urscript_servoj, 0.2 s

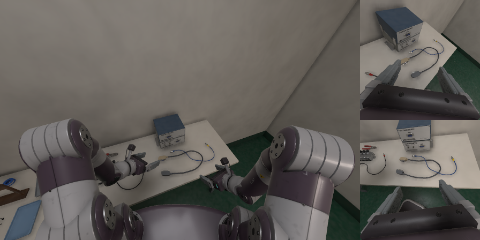R joints 22 -11 51 142 127 46 -3, 306 -151 253, 59 39 -71, 55 -84 0, 94. L joints 27 -4 49 131 -67 -50 -166, 365 166 274, 64 -46 -62, -51 -85 11, 94. Torso joints 807. Base. Camera 26 -3 888, 73 2 -69, 2 -100 0
servoj([0.3869, -0.1914, 0.8944, 2.4834, 2.2092, 0.8115, -0.0500]) # right
rq_move(0) # right
servoj([0.4796, -0.0772, 0.8498, 2.2811, -1.1738, -0.8743, -2.9007]) # left
rq_move(0) # left
set_torso([0.807])
set_base([0.000, 0.000, 0.0000])

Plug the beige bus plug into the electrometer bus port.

servoj([0.3769, -0.1988, 0.8964, 2.4884, 2.2208, 0.8117, -0.0518]) # right
servoj([0.4902, -0.0749, 0.8490, 2.2812, -1.1841, -0.8773, -2.9011]) # left
set_base([0.015, -0.024, 0.0224])
